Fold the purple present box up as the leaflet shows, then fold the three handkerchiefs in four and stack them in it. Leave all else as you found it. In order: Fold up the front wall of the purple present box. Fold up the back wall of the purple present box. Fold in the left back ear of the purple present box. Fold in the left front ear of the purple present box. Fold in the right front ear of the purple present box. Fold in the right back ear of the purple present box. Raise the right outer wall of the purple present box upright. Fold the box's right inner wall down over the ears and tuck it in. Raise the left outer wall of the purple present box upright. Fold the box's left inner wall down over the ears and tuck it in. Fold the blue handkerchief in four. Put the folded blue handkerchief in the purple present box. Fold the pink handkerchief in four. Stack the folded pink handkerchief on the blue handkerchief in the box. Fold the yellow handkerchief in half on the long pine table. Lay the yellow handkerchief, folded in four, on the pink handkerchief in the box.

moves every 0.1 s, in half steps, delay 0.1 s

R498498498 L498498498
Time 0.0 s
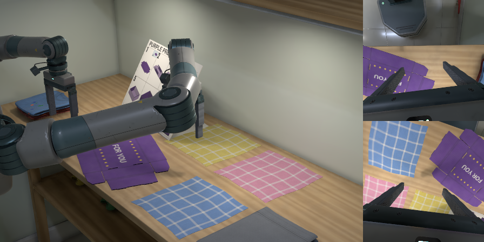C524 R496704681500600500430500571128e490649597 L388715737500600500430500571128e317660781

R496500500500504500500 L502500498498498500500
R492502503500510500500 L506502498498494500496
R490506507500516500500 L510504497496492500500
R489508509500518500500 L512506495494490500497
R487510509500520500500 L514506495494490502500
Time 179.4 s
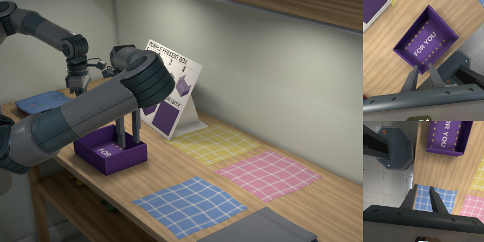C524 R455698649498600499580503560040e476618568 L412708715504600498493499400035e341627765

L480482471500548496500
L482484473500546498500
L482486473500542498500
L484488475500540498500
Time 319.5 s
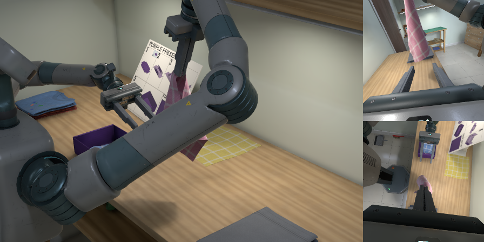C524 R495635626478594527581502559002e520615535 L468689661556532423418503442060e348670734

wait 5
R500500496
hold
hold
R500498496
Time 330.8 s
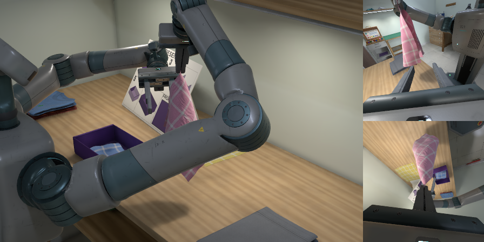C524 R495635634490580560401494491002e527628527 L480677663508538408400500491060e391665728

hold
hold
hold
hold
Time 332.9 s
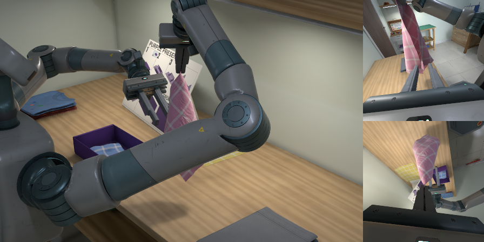C524 R495635634490580560401494491002e527628527 L483678642538541417409500458032e379658731

L508510477
hold
hold
L500498498500500500496
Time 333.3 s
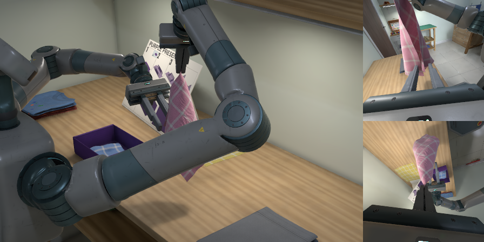C524 R496635634490580560401494491002e527628527 L485680638539540417409500458032e382658730

hold
L500498500500500500488
hold
L502498500500500500491
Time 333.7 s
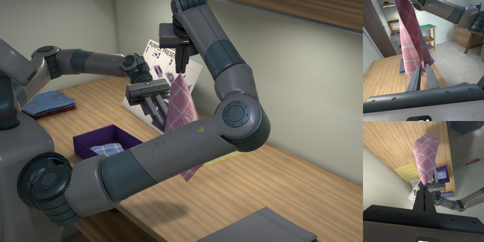C524 R495635634490580560401494491002e527628527 L485680638539540417409500458016e382658730

L502498502
L504498502500500500495
hold
hold
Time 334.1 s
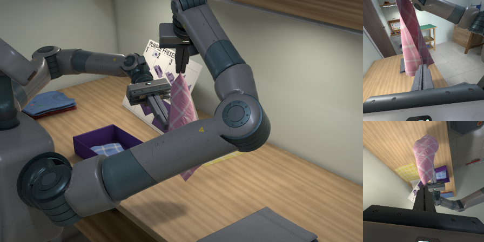C524 R495635634490580560401494491002e527628527 L486680638539540417409500458002e382658730

hold
hold
hold
hold
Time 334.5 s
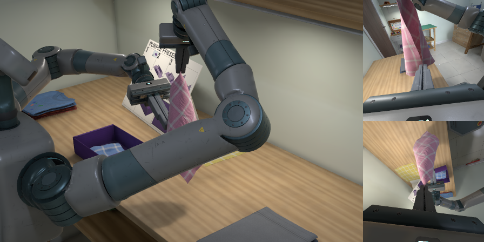C524 R495635634490580560401494491002e527628527 L486680638539540417409500458002e383659730

hold
hold
hold
hold
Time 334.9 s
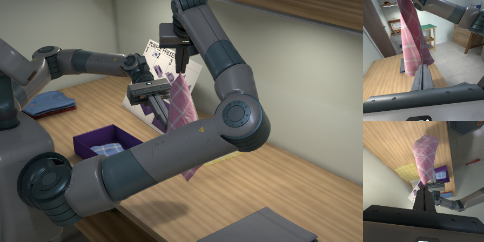C524 R496635634490580560401494491002e527628527 L486680638539540417409500458002e383659730

hold
hold
hold
hold
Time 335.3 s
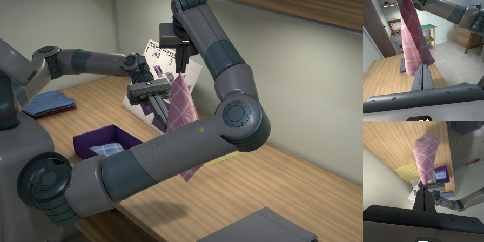C524 R496635634490580560401494491002e527628527 L486680638539540417409500458002e383659730

hold
hold
R498498498498506502500
R498498498498514506500
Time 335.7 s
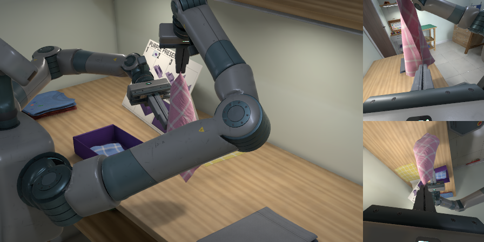C524 R496635634490580560401494491002e527628527 L486680638539540417409500458002e383659730

R498498498497520508500
R498500498497522508500
R500500498495524508500 L498498500
R502500500495524508500 L500496504
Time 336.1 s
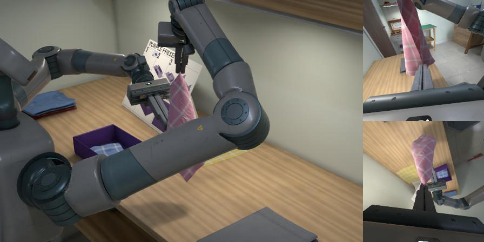C524 R496636634493580559401490501002e526627527 L486680638539540417409500458002e383659730

R506502500495526508500 L501494508
R508504499495526510500 L503492512
R512506499495528510500 L503490514
R514504499495528510500 L505488516
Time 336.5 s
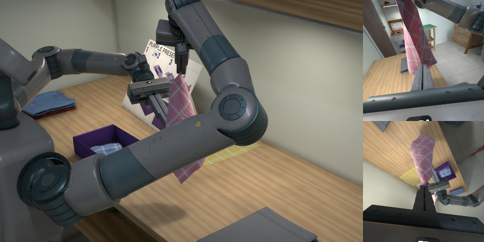C524 R497636634497582557402485516002e525625528 L486679640539540417409500458002e382659730

R514504499495530510500 L505488518
R516506501493532511500 L503488520
R516508501493534513500 L503488522504500502500
R518508501493536513500 L505488522506498504500
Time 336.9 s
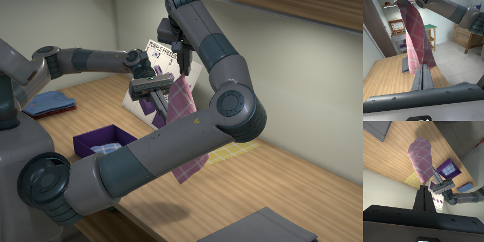C524 R499637634501584555407480532002e524623528 L487678643539540417409500458002e382659730

R520510501493536513500 L506486524508498505500e508468493
R522510501493538513500 L508484524510498505500
R522510501493540515500e493486511 L508484528512498505500
R524512502493540515500e493486511 L508482530515498507500
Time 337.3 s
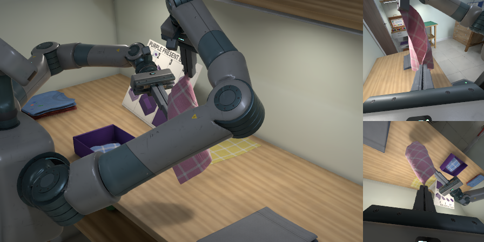C524 R502639634505586551416476548002e523621529 L488676646538544419410499457002e382655729

R526514502491542515500e493486513 L508484532515496507500
R530516502491542515500e493488517 L510482533515496509500
R530516502491544517500 L510482535515496509500
R530518504491546517500 L512482535517496509500
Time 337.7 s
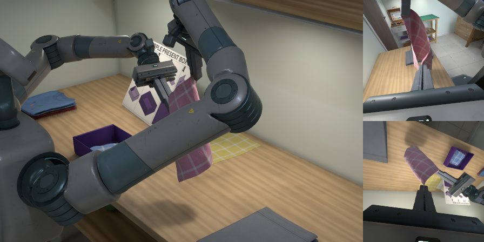C524 R507641635508589545431472567002e522618531 L490674651538552423410499455002e383649728

R532520504491546517500 L513482537519496509500
R534520506491546517500 L513484539519496511500
R534522506491546517500 L513484539521496511500
R534524506491546517500 L515486541521496513500
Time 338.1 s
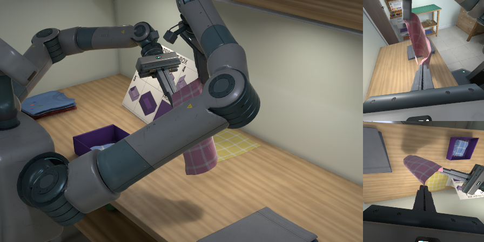C524 R513645636510592538455470584002e521617534 L492671658536561430411498453002e386642726

R534526506491548517500 L515486541521496513500
R536526506491548517500 L517488541523494512500
R536526506491548517500 L517490539523494512500
R535528508491546515500e496500532 L517492539523494512500
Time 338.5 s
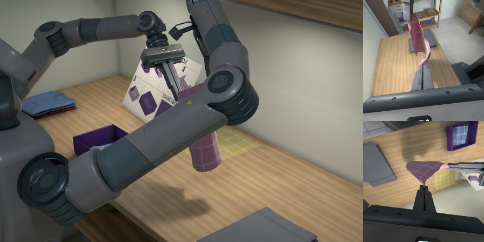C524 R519649637510595530482472594002e521617538 L495669665533571438413498451002e389636722

R535528508491544515500e496500532 L517494539523494514500
R533528508491544515500 L517494537525494514500
R533528508491544515500 L517496537525494514500
R531530508491542515500 L516496533525496512500
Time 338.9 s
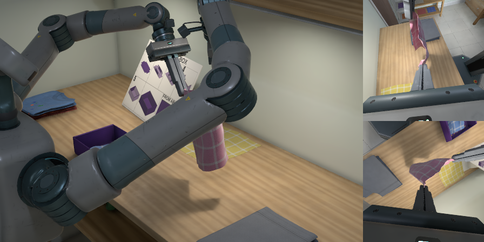C524 R524654639508597523507477597002e520617543 L498669671529581449414497448002e394629718

R531530508493540515500 L516498533525496512500
R529530508493540515500 L516500531523496512500
R527528508493538515500 L514500531523494512500e543470461
R525526508493538513500 L514502529523494512500e541472461
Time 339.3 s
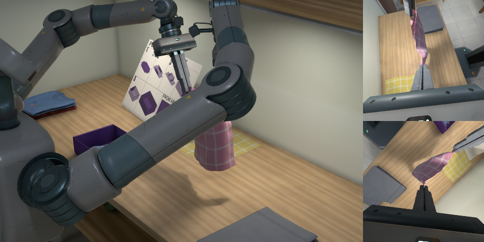C524 R529659640504598517531483594002e521619547 L501668677524589460416498446002e400624713

R523524508493536513500 L514502527521494513500e541476461
R520524507493534511500 L512502523521496513500
R520524507495532510500 L512502523519496511500
R520522507495530510500 L511502521519496511500
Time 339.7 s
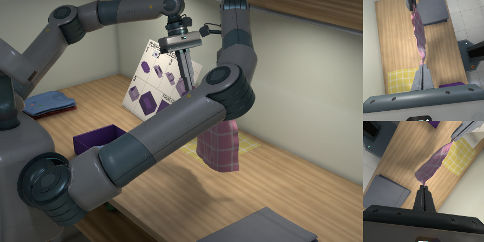C524 R533663642500599512550489586002e521620552 L503669681518594471417498444002e406620707

R517520507495528510500 L509502519519496509500
R514518505495528510500 L509502517517496509500
R512516505495528510500 L507502516517496509500
R512514503495526508500 L507500516515496507500
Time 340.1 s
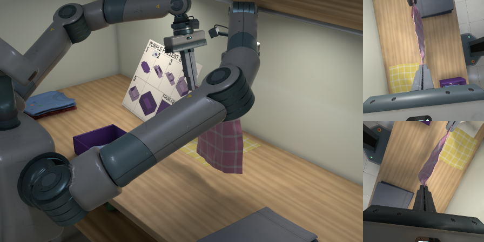C524 R536667643496599510563495577002e521622556 L505670685513597480419499442002e411617702

R512514505495524508500 L507502514515498507500
R510512503495524508500 L505502514513498507500
R510512505497524508500 L505502512513498507500
R508510503497522508500 L505500510513496507500
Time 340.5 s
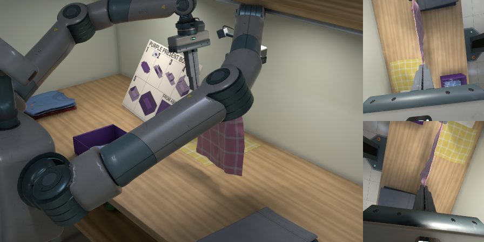C524 R538669644492599508573501568002e521624559 L506670687509599488419500441002e415616698

R512512503496518506500 L507502510
L511506507
R518512503498506504500
hold
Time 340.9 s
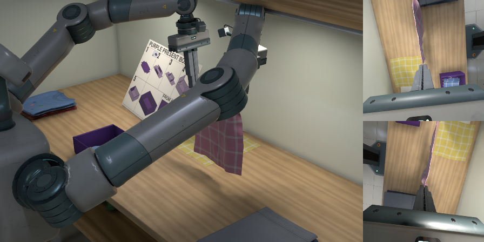C524 R537669643491599507578503562002e520625562 L506669687508599493420502440002e418616694

R518512503
hold
hold
hold
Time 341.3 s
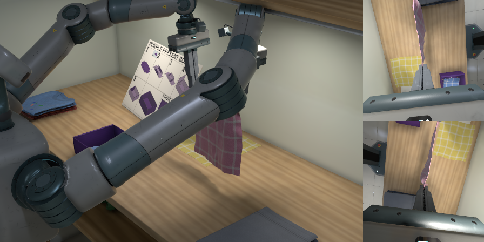C524 R537669643490599507578503562002e520625563 L505669687508599493420502440002e419617694

hold
hold
hold
R513510509498500502500
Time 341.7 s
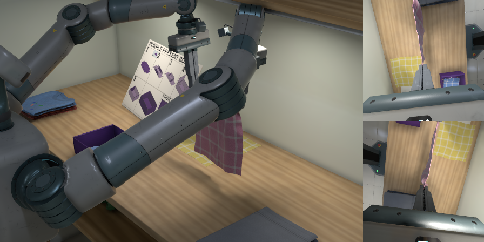C524 R537669643491599507578503563002e520626563 L506669687508599493420502440002e419617694

hold
hold
R513510507
hold
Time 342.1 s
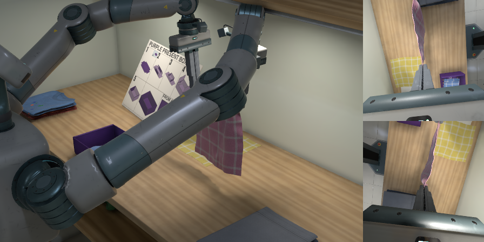C524 R537669644491599507577503564002e520626564 L506669686507599493420502440002e420617694

R509508513498500502500 B500500500
hold
hold
hold
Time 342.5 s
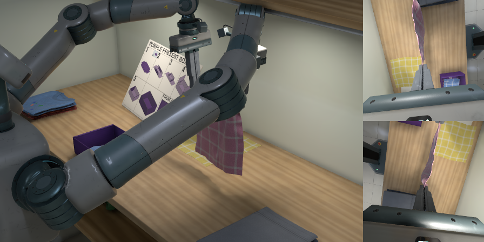C524 R537669643491599507576503565002e520626564 L506669686507599493420502440002e420617694

hold
R507510512
R503514510
R498518506
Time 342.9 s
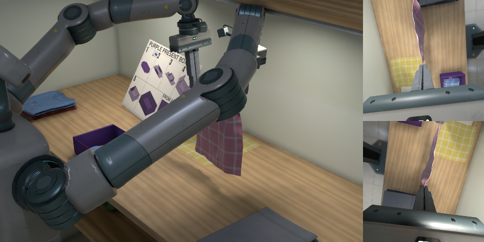C524 R537669643490599507576503565002e520626564 L506669686507599493420502440002e419617694

R494522502498500500500
R492516499
R502500506500500500500
hold
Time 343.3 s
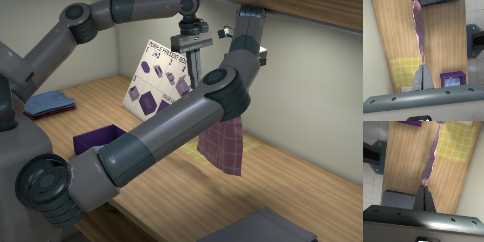C524 R537670644490599507576503565002e520625563 L507670687507599493420501440002e419616695

hold
hold
hold
R496502500
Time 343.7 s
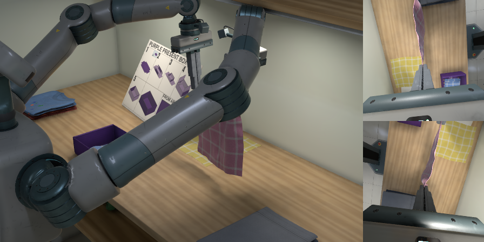C524 R537670644490599507576503565002e520625562 L507670687507599493420501440002e419616695

R490504497 L500500504
R485506493
R481506489
hold
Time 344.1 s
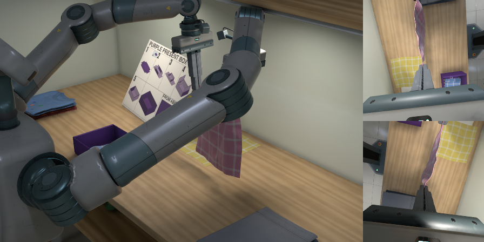C524 R536671645490599507576503565002e521625561 L508671688507599492420501440002e419616695

hold
hold
hold
hold
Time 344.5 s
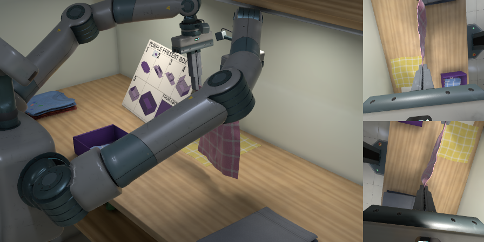C524 R535671643490599507576503565002e521625558 L508671688507599492420501440002e418616695

hold
hold
hold
hold
